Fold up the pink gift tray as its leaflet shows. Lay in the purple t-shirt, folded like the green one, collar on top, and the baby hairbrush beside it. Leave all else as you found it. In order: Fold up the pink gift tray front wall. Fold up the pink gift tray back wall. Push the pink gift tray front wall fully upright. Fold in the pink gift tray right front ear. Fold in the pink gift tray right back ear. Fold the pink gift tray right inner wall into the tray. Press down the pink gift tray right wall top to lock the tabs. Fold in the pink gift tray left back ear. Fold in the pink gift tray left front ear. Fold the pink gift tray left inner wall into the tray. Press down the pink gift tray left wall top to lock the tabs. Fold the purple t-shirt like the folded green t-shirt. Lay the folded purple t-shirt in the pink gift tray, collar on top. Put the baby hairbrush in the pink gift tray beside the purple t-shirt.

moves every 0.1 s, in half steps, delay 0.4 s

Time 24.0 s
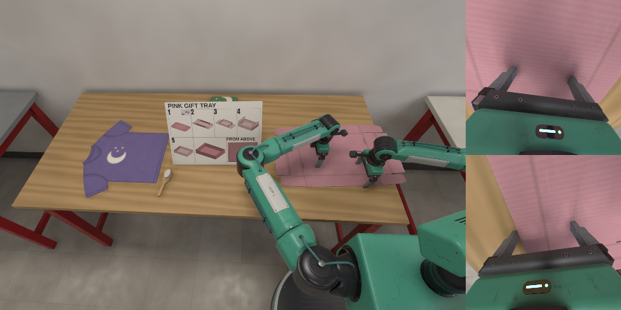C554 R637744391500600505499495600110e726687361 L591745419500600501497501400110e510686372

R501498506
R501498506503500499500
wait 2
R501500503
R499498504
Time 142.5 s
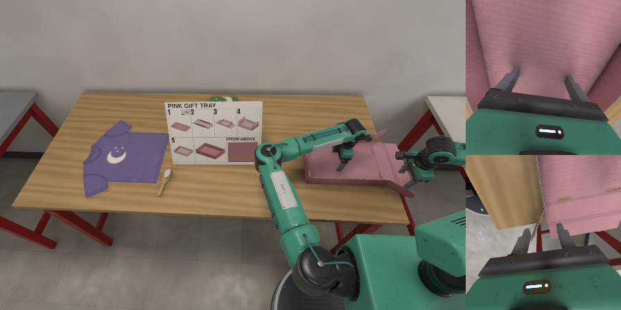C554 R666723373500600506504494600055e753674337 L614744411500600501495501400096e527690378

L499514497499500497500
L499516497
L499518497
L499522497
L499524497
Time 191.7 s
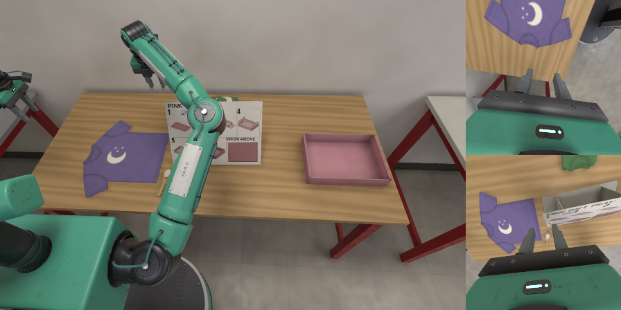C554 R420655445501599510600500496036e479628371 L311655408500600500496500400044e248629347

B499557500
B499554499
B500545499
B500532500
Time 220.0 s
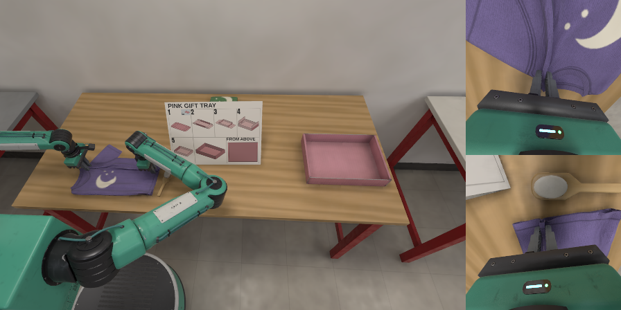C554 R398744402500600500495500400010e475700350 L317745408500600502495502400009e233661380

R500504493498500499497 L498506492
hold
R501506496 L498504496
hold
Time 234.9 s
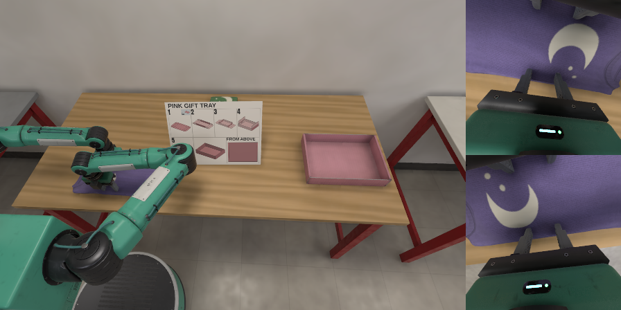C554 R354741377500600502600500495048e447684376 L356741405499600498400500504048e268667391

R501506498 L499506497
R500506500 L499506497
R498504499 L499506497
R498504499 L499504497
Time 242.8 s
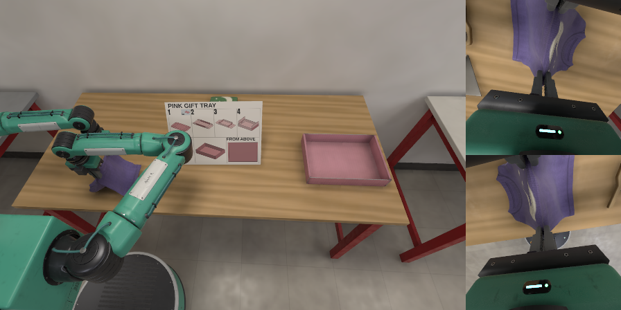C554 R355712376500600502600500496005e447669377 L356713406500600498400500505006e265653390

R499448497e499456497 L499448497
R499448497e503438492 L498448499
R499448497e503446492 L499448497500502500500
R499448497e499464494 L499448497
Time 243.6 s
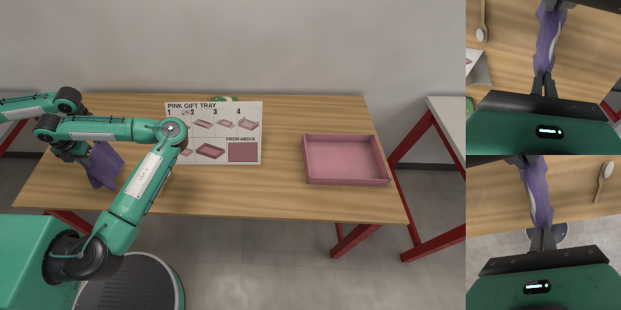C554 R355690376500600501600500496005e446652376 L356691406500600498400500505006e266642388

Re502482494 L499484497
R500494500
hold
R499498497 L498498499
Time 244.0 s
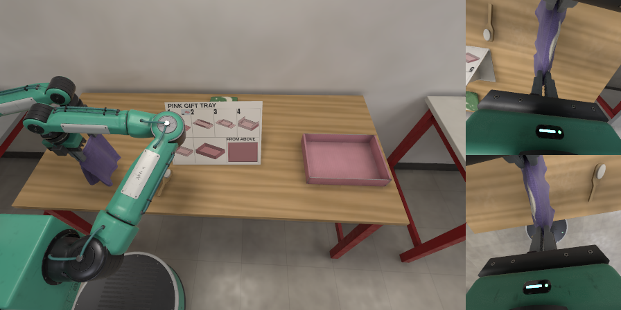C554 R355681376500600502600500496005e446643375 L356681406500600498400500505006e266637387

hold
hold
hold
hold
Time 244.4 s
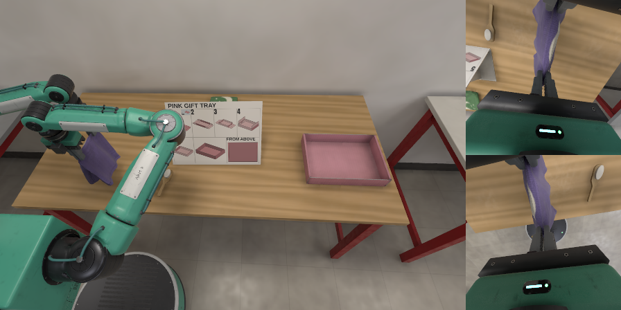C554 R355680377500600501600500496005e446640374 L356680406500600498400500505006e267636387

hold
B500499500
B500496500
B500491500
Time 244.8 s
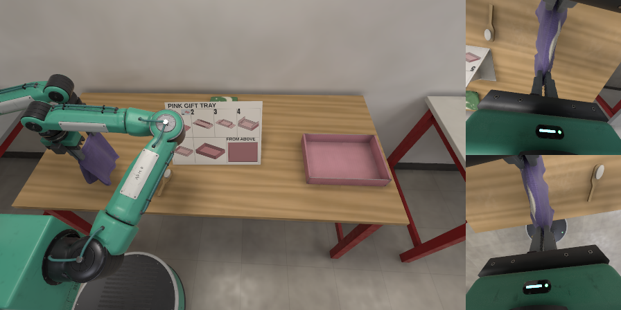C554 R355680376500600501600500496005e446640374 L356680406500600498400500505006e267636386

B500485500
B500480500
B500475500
B500470500
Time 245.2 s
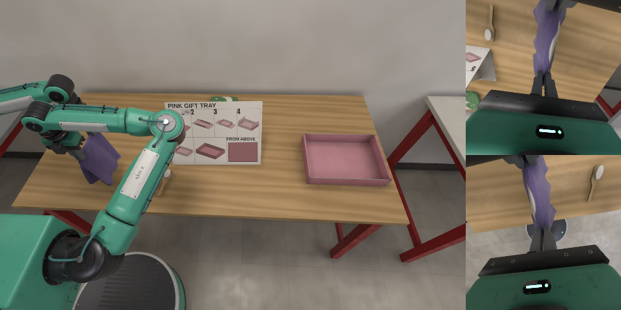C554 R355680376500600501600500496005e447640374 L357680406500600498400500505006e267636386

B500465500
B501461500
B501456500
B500452500
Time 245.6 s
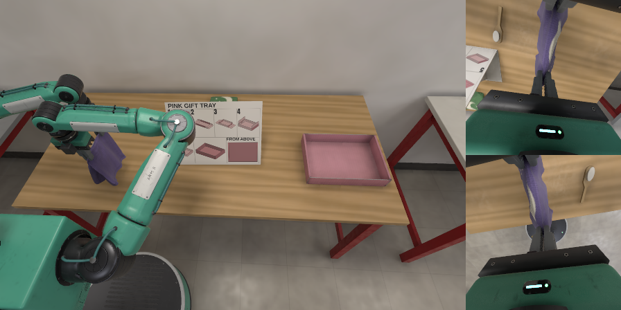C554 R365680376500600501600500496005e455640373 L366680406500600498400500505006e275636386

B500448500
B501444500
B501441500
B500438500
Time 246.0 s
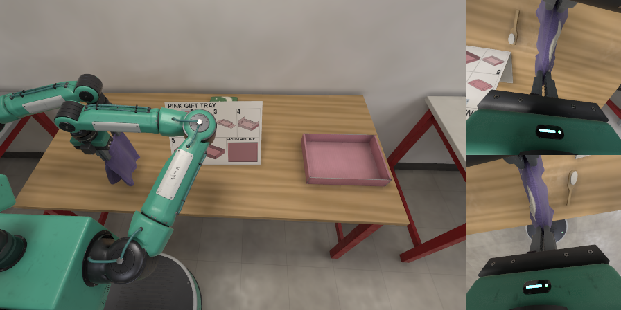C554 R382680375500600501600500496005e471640373 L383680405500600498400500505006e292636386

B500435500
B500431500
B501430500
B501428500
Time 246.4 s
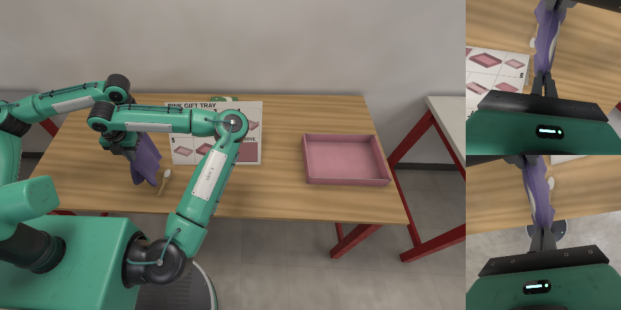C554 R406680374500600501600500496005e495640372 L408680404500600498400500505006e315636385

B501426500
B500425500
B500424500
B500424500
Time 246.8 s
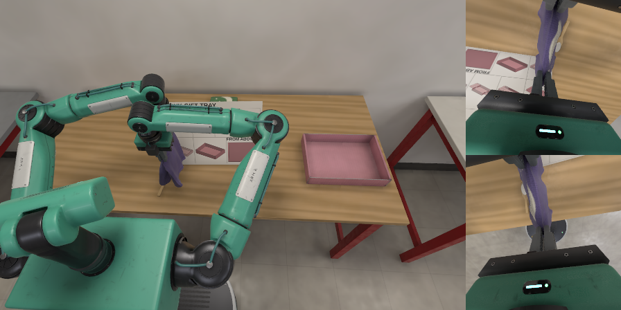C554 R436679373500600502600500496005e523640371 L437680403500600498400500505006e344636383

B501424500
B501424500
B501425500
B500426500
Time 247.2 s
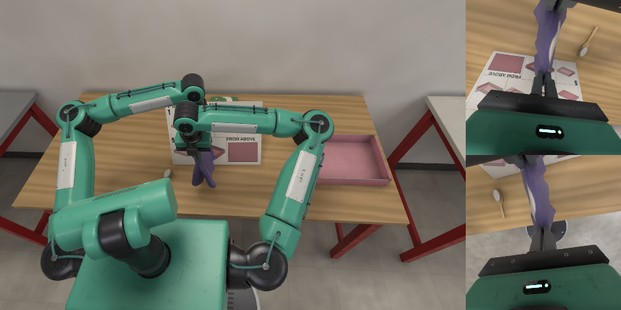C554 R468680372500600501600500496005e555640369 L469680401500600498400500505006e376636382

B500427500
B500428500
B501431500
B501434500
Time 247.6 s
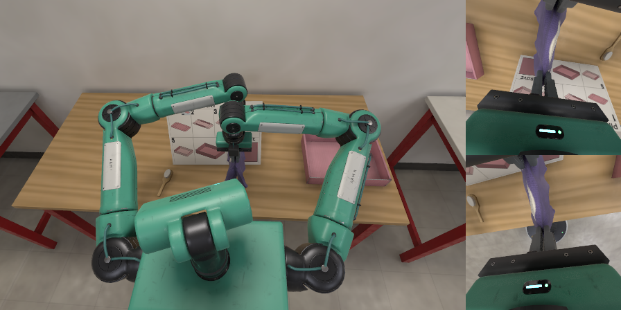C554 R500680371500600501600500496005e588640368 L502680400500600498400500505006e408636381

B501436500
B500438500
B500442500
B500446500
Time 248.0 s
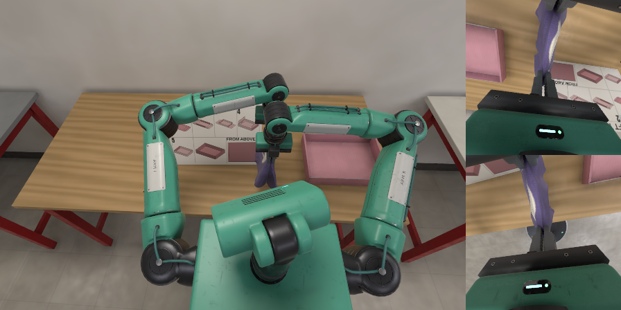C554 R531680369500600502600500496005e618640367 L532680399500600498400500505006e439636379

B500450500
B500454500
B501458500
B501462500
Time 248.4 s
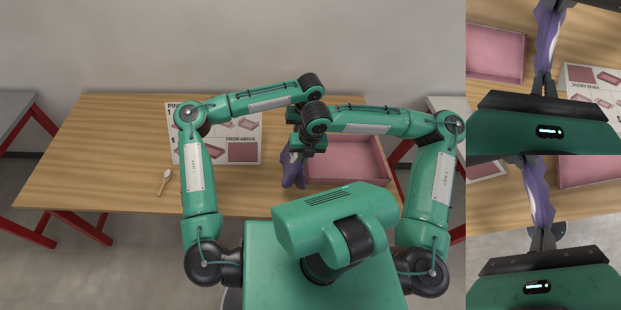C554 R557680368500600501600500496005e645640366 L558680398500600498400500505006e465636378

B500467500
B500472500
B500478500
B500483500
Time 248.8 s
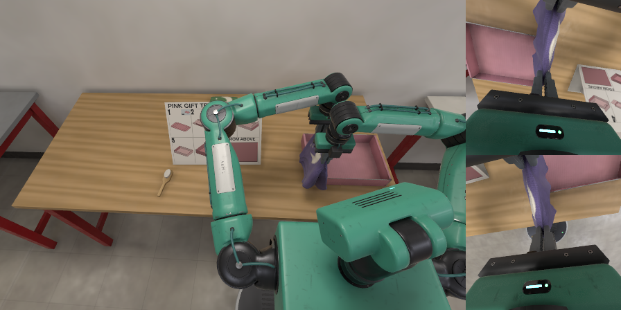C554 R576680367500600502600500496005e665640365 L577680397500600498400500505006e485636377

B500488500
B500493500
hold
hold
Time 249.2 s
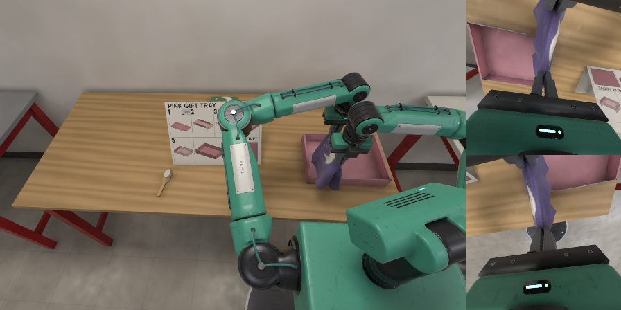C554 R587680367500600502600500496005e677640364 L588680397499600498400500505006e498636377

hold
L499498497
hold
hold
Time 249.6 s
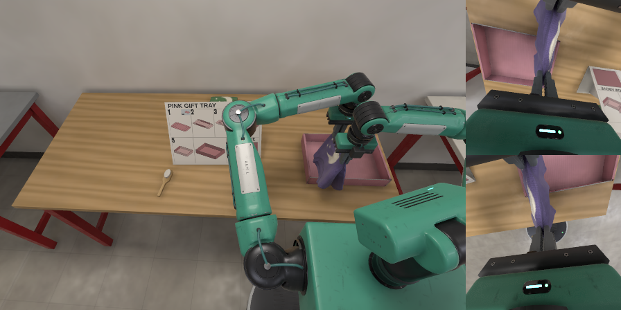C554 R590680367500600501600500496005e681640364 L591680396500600498400500505006e501636377

hold
hold
hold
hold
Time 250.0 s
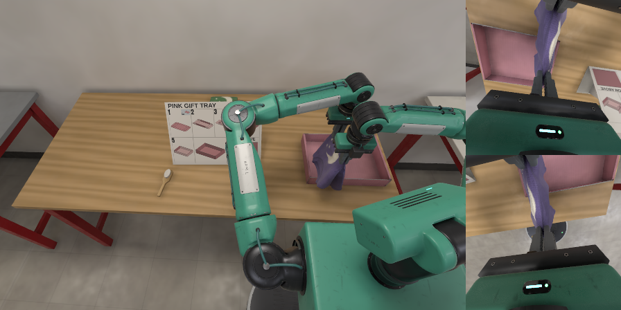C554 R589680367500600501600500496005e680640364 L591680396500600498400500505006e501636377

hold
R497498498 L497498498 B500499500
R492498497 L492498497 B500497500
R489498498 L488498500 B500495500
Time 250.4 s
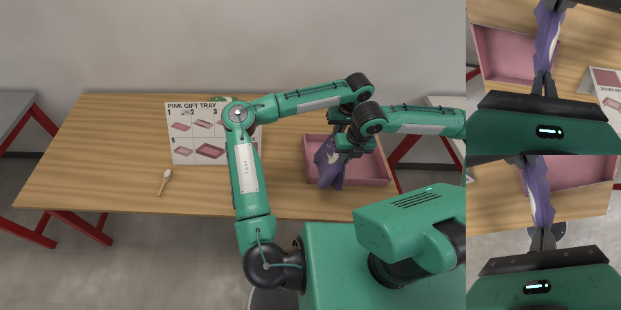C554 R589680367500600501600500496005e681640364 L590680396500600498400500505006e501636377

R487498498 L487498498 B500493500
R484500499 L485498497 B500492500
R481500500 L482498498 B500491500
R478498500 L478498500 B500489500
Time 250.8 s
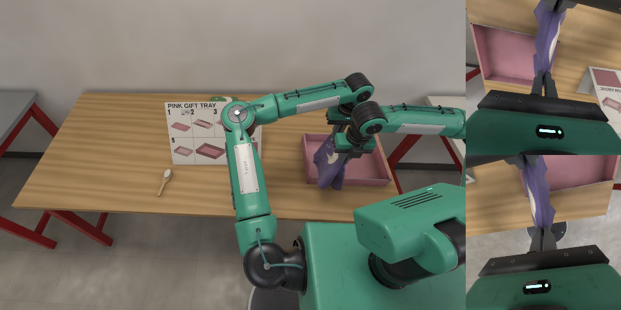C554 R589680367500600501600500496005e680640364 L590680396500600498400500505006e501636377

R475498498 L474498500 B500488500
R475498498 L474498500 B500487500
R472498498 L472498498 B500486500
R469498499 L469498499 B500485500
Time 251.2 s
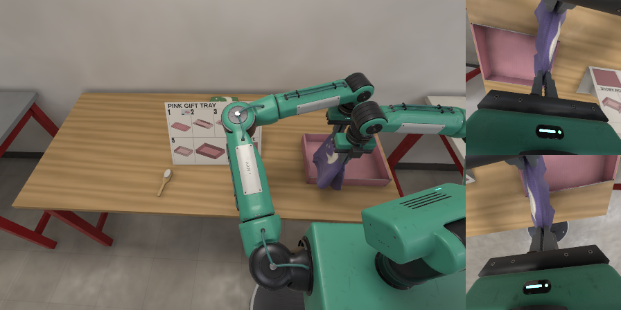C554 R589680367500600501600500496005e680640366 L590680396500600498400500505006e501637376

R469498499 L469498499e474498492 B500484500
R468500501 L467498500 B500484500
R468498501 L467498500 B500483500
R467498500 L467498500 B500483500
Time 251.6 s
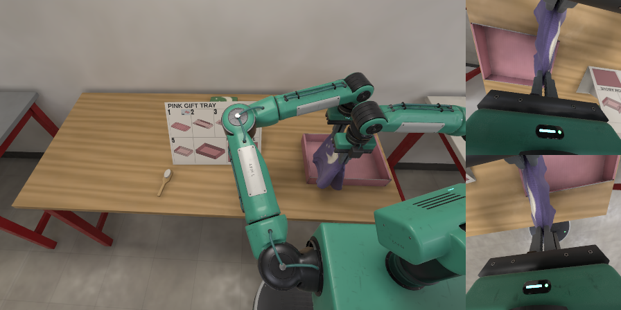C554 R589679367500600501600500496005e680639367 L590680396500600498400500505006e501638375

R465498499 L467498500 B500483500
R468500498 L468498501 B500484500
R467498500 L467498500 B500484500
R468498501 L469498499 B500484500
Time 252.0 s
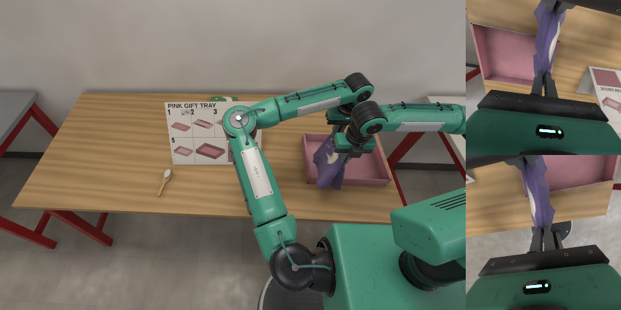C554 R589679367500600501600500496005e680638369 L590680396500600498400500505006e502638373

R469498499 L471498500 B500484500
R474498500 L474498500 B500485500
R475498498 L474498500e478500490 B500486500
R475498498 L475498498 B500487499
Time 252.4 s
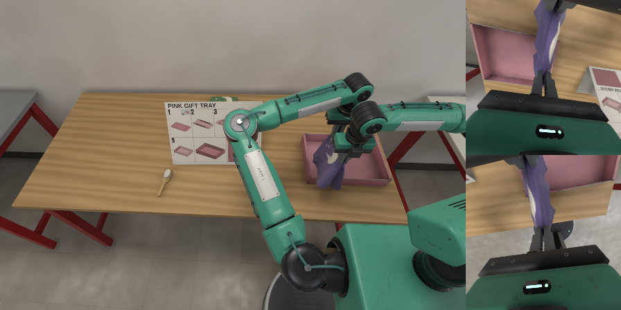C554 R589680367501600501600500496005e680638370 L590680396500600498400500505006e503639371

R478498497 L478498497 B500488500
R481498500 L481498500 B500490500
R484498499 L484498499 B500491500
R487498498 L484498499 B500493500
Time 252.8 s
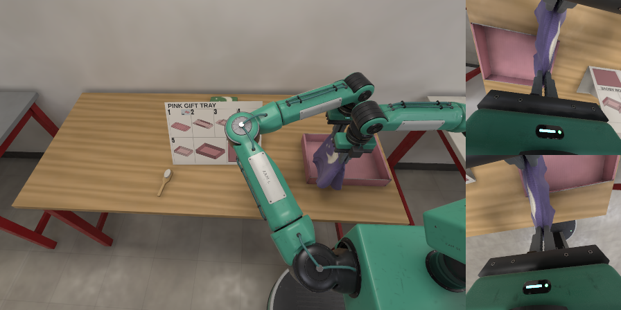C554 R589680367500600501600500496005e681637370 L590680396500600498400500505006e504640368

R489498498 L489498498 B500494500
R492498497 L494498498 B500496500
R497500498 L497498498 B500497500
hold
